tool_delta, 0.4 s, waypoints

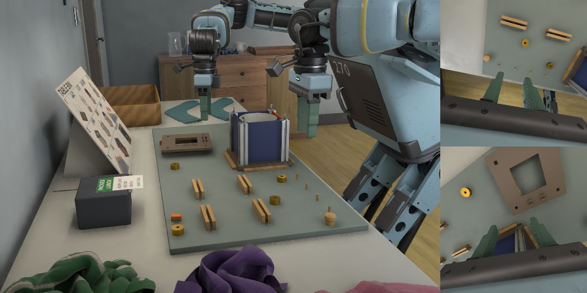R -48 305 1204, 0 100 -1, 10 1 100, 61. L 178 252 850, 0 100 0, -20 0 98, 38. Base. Camera 449, -1 32 95, 100 2 0

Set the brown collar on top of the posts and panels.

R563499552498500477500 B500500500
